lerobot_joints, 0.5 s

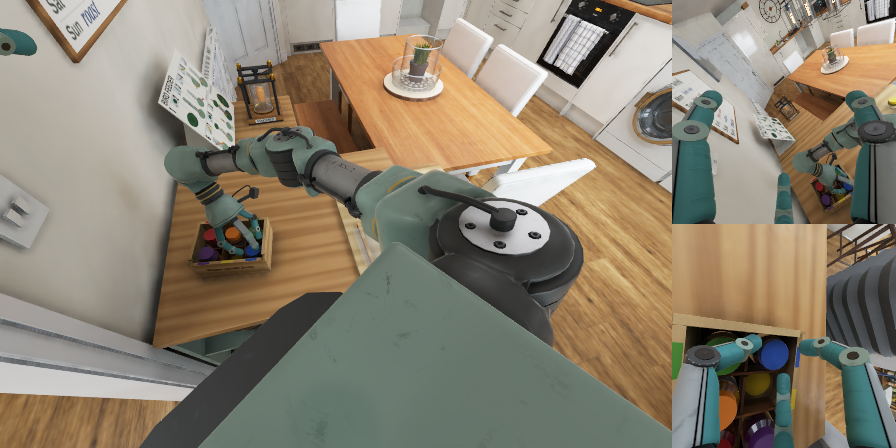R joints 72 15 -92 49 147 -131 -38, 487 -161 94, -57 -4 -82, -43 86 26, 51, tips 0 -37 147, 24 14 144, -31 17 147. L joints 162 21 -125 123 29 -18 -139, 429 -94 660, 58 -77 -25, -81 -59 -6, 142, tips 0 82 147, 71 -41 147, -71 -41 147. Torso joints 485. Base. Head -47 54. Camera 76 -54 681, 40 -43 -81, -73 -68 0
{"right_j1.pos": 72.5, "right_j2.pos": 15.0, "right_j3.pos": -91.9, "right_j4.pos": 49.1, "right_j5.pos": 146.7, "right_j6.pos": -131.1, "right_j7.pos": -37.8, "right_grip.pos": 36, "right_thumb_x.pos": 0.0, "right_thumb_y.pos": -37.1, "right_thumb_z.pos": 146.5, "right_index_x.pos": 23.7, "right_index_y.pos": 14.1, "right_index_z.pos": 144.4, "right_middle_x.pos": -31.3, "right_middle_y.pos": 17.1, "right_middle_z.pos": 146.8, "left_j1.pos": 162.4, "left_j2.pos": 20.9, "left_j3.pos": -125.3, "left_j4.pos": 123.4, "left_j5.pos": 29.0, "left_j6.pos": -17.9, "left_j7.pos": -138.9, "left_grip.pos": 100, "left_thumb_x.pos": 0.0, "left_thumb_y.pos": 82.0, "left_thumb_z.pos": 146.6, "left_index_x.pos": 71.1, "left_index_y.pos": -41.0, "left_index_z.pos": 146.5, "left_middle_x.pos": -71.1, "left_middle_y.pos": -41.1, "left_middle_z.pos": 146.5, "t1.pos": 485.0, "forward.pos": 0.0, "left.pos": 0.0, "turn_left.pos": 0.0, "pan.pos": -47.0, "tilt.pos": 53.9}

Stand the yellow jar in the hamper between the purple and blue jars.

{"right_j1.pos": 77.5, "right_j2.pos": 28.8, "right_j3.pos": -93.9, "right_j4.pos": 67.4, "right_j5.pos": 145.0, "right_j6.pos": -129.1, "right_j7.pos": -28.3, "right_grip.pos": 41, "right_thumb_x.pos": 0.0, "right_thumb_y.pos": -37.6, "right_thumb_z.pos": 146.7, "right_index_x.pos": 32.8, "right_index_y.pos": 18.5, "right_index_z.pos": 147.0, "right_middle_x.pos": -33.3, "right_middle_y.pos": 19.2, "right_middle_z.pos": 146.8, "left_j1.pos": 162.4, "left_j2.pos": 20.8, "left_j3.pos": -125.3, "left_j4.pos": 123.4, "left_j5.pos": 29.1, "left_j6.pos": -17.9, "left_j7.pos": -138.8, "left_grip.pos": 100, "left_thumb_x.pos": 0.0, "left_thumb_y.pos": 82.0, "left_thumb_z.pos": 146.6, "left_index_x.pos": 71.1, "left_index_y.pos": -41.1, "left_index_z.pos": 146.5, "left_middle_x.pos": -71.1, "left_middle_y.pos": -41.1, "left_middle_z.pos": 146.5, "t1.pos": 485.0, "forward.pos": 0.0, "left.pos": 0.0, "turn_left.pos": 0.0, "pan.pos": -46.9, "tilt.pos": 53.9}
